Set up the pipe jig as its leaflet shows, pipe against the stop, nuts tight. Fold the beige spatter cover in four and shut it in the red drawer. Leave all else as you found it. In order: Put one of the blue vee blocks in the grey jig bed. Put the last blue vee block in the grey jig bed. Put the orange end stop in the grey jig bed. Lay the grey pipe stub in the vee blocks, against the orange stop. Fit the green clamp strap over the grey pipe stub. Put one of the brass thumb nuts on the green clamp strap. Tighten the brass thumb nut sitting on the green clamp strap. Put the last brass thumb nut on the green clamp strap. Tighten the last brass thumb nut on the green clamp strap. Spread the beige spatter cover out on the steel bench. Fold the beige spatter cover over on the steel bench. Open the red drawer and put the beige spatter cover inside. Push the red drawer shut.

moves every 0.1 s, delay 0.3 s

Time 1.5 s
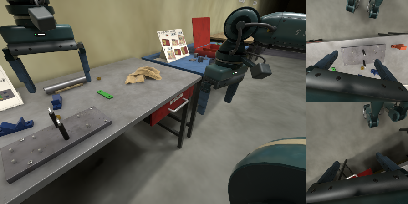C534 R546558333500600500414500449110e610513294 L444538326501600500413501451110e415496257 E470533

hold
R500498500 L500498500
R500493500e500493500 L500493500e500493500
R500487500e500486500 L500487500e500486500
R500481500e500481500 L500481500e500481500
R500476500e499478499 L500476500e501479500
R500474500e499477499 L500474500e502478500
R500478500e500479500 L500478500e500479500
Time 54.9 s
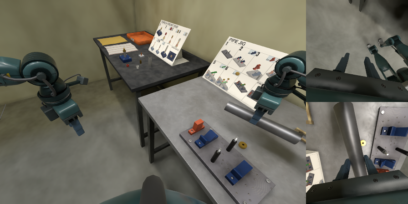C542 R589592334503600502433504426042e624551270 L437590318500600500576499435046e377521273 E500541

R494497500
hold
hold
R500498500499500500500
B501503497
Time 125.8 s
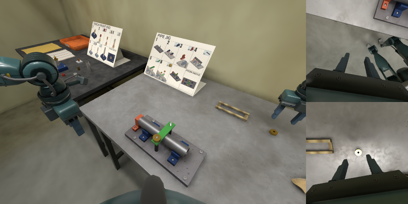C542 R636606343500600500588500453055e625553269 L437590318501600500576499435046e377521273 E500541

R500532495
R500531496500501500500
R500527498
R499520499
R500514499
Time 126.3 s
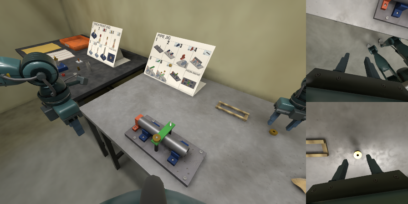C542 R636619342500600500588500452055e625557267 L437590318501600500576499435046e377521273 E500541

R500507500
R500502500
hold
hold
R500501500
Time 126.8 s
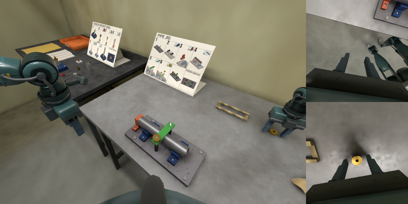C542 R635627341500600500588500452055e624559268 L437590318501600500576499435046e377521273 E500541

R500502500500500500460
R500502500500500500460
R500501500500500500460
R500500500500500500460
R500500500500500500467
hold
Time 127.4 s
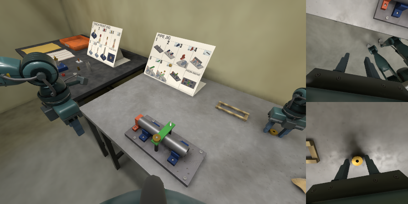C542 R635627341500600500588500452037e624559268 L437590318501600500576499435046e377521273 E500541

hold
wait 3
R500488500
R497475500
R483471500500499500500
R466475499500498500500
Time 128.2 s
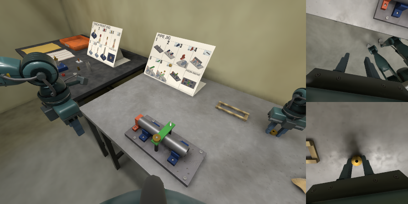C542 R635626341500600500588500452029e624559268 L437590318501600500576499435046e377521273 E500541

R455482498500497500500
R451487497499496501500
R450490497499496501500
R450491497500496501500
R449491497500496501500
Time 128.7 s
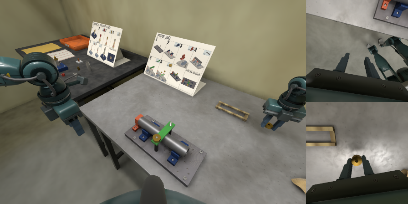C542 R618614340501600500590500456029e626555266 L437590318501600500576499435046e378521273 E500541

R449490497500496501500
R450490498500496500500
R450490498500497500500
R450490498500497501500
R450490497500496501500
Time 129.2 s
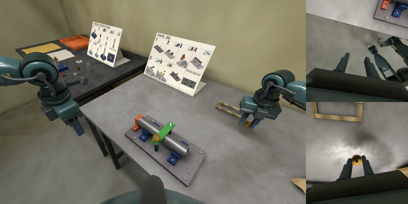C542 R591609339500600500593500463029e623557271 L437590318501600500576499435046e378521273 E500541

R450490497499496500500e483501524
R450490497499496500500
R451490497500496501500
R451490497500496501500
R450490498500496500500
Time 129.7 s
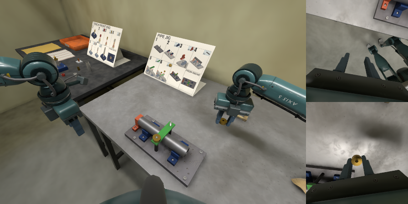C542 R564603337500600500595500469029e614559282 L437590318501600500576499435046e378521273 E500541

R450490498500496500500e470497527
R450491497500497500500e472490525
R451490497500497501500e469490524
R451490497500496501500e468486523
R453492498500496500500e466487521
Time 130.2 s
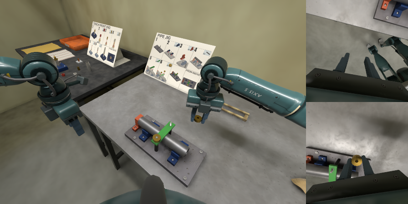C542 R537598336500600500597500476029e600558296 L437590318500600500576499435046e378521273 E500541

R465499498500497500500e474493514
R480505499e485502506
R492506500500499501500
hold
hold
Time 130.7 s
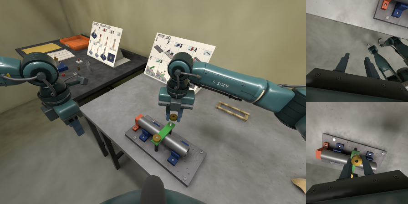C542 R517596334500600499598500481029e585554305 L437590318501600500576499435046e378521273 E500541

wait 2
R500501499
R500503499
R501505499
R501506500
R500506500
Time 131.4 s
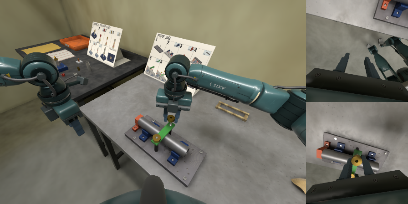C542 R516597334500600499598500482029e585555305 L437590318501600500576499435046e378521273 E500541

R500505500
R500505500
R500506500
R500507500
R500506500
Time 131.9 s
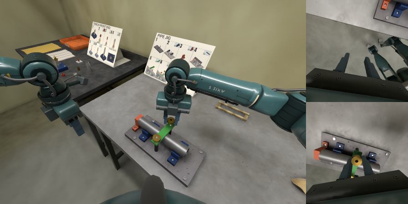C542 R516600334500600499598500482029e585557305 L437590318501600500576499435046e378521273 E500541

R500505500
R499505500501500500500
R499507500
R499500500
hold
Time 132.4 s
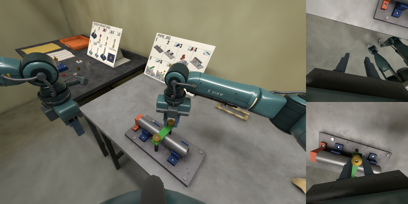C542 R516603334500600500598500482029e585558305 L437590318501600500576499435046e377521274 E500541

hold
hold
hold
hold
R499499500500520500500
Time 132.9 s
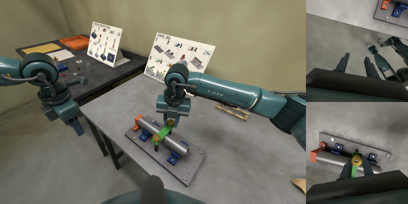C542 R516603334500600500598500482028e585558304 L437590318501600500576499435046e377521273 E500541

R498499500500541500500
R498499500500549501500
R499499500500549501500
R499499500500549500500
R499499500500549500500
R499499499500550501500
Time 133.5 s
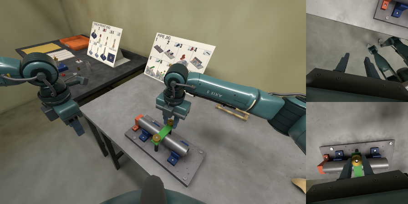C542 R516603334500600500573500432028e584560304 L437590318501600500576499435046e377521273 E500541

R500499499500546501500
R500499499500529500500
R500499498500511500500
hold
hold
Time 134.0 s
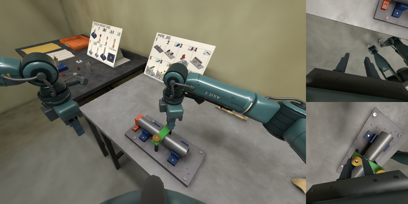C542 R516603335500600500496500400028e583563303 L437590318501600500576499435046e378521273 E500541

R500499499500500500500
hold
hold
hold
R500500500500500500500
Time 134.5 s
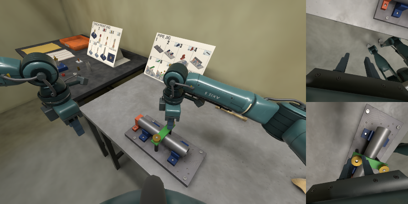C542 R516603335500600500491500400028e583563304 L437590318501600500576499435046e377521273 E500541

hold
hold
hold
R500500500500500500510
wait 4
R500500499500499500500
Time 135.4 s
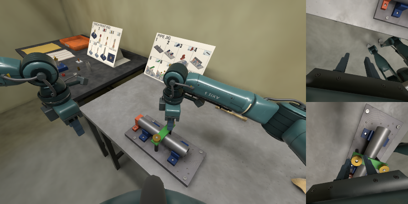C542 R516603335500600500490500400038e583563304 L437590318501600500576499435046e378521273 E500541

R501501498500498500500
R502501498500485500500
R501501499500463500500
R500500500500449500500
R500500500499446500500
R500500500499445500500
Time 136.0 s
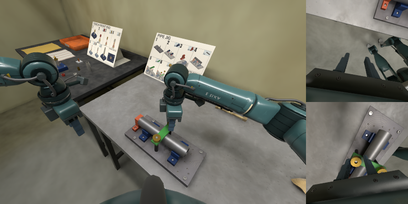C542 R516604334500600500517500401038e583563304 L437590318501600500576499435046e377521273 E500541

R500500500500445500500
R500500500500445500500
R501500500500444500500
R500500501500444500500
R500500500500445500500
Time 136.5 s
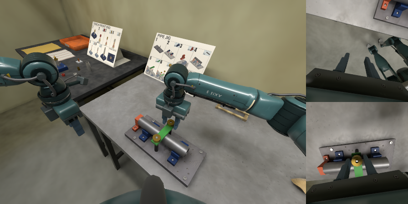C542 R516604334500600499593499462038e584559304 L437590318501600500576499435046e377521273 E500541

R500500500500445500500
R500500500500445500500
R500499500500445500500
R500499500499445500500
R500500500499445500500
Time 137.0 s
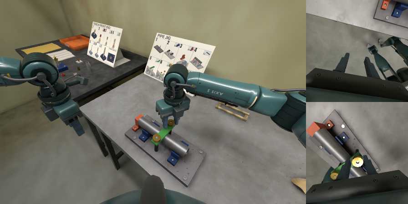C542 R516604335500600500580500560038e585555305 L437590318501600500576499435046e377521273 E500541

R500501500500445501500
R500500500500444501500
R500500500500444500500
R500500500500445500500
R500500500500445500500
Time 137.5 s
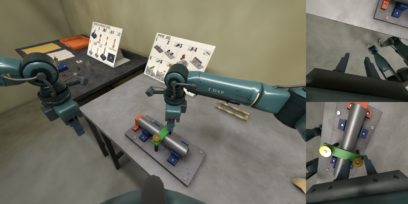C542 R516604334500600500491500600038e586553305 L437590318501600500576499435046e377521273 E500541

R500500500500445500500
R500500500500445500500
R500500500500445500500
R501500500500445500500
R501500500500444500500
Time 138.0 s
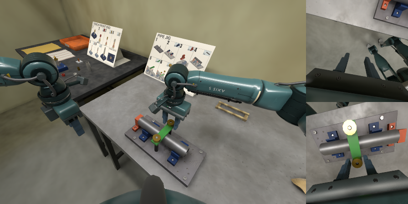C542 R516604334500600500410500544038e586551306 L437590318501600500576499435046e378521273 E500541

R500500500500444500500
R500500500500445499500
R500500500500445499500
R500500500500459500500
R500500500500481500500
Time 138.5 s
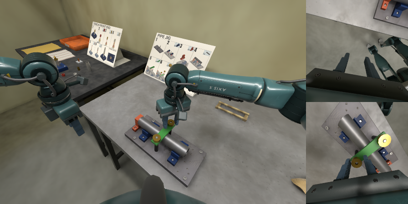C542 R516604334500600500416500446038e586549306 L437590318501600500576499435046e377521273 E500541

hold
hold
R500500501
R500500502500500500461
R500500502
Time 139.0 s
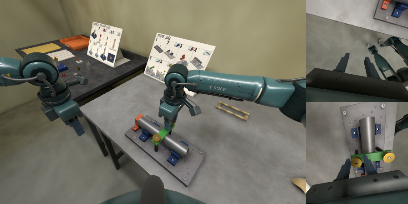C542 R516604334500600500441500419038e586548306 L437590318501600500576499435046e378521273 E500541

hold
hold
R499500500500504500500
R499500500500523500500
R499500500500543500500
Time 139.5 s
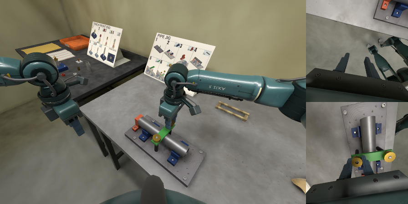C542 R516604335500600500441500419028e586548306 L437590318501600500576499435046e377521273 E500541

R499500500500554500500
R499500500500556500500
R499500500500556500500
R499500500500556500500
R499500500500556500500
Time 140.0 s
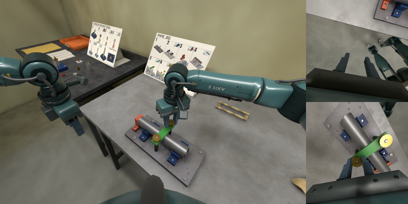C542 R516604335500600499402500479028e585550306 L437590318501600500576499435046e377521273 E500541

R499500500500556500500
R499500500501556500500
R498500500501556500500
R498500500500556500500
R498499500500555500500
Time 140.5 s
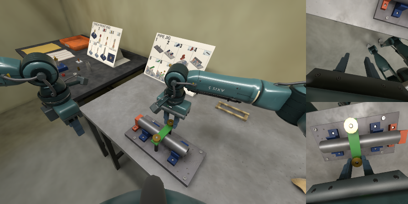C542 R517604335500600499432501573028e585552305 L437590318501600500576499435046e377521273 E500541

R498499500501555500500
R498499500501556500500
R498499501501556500500
R498499501501556500500
R498499501501556500500
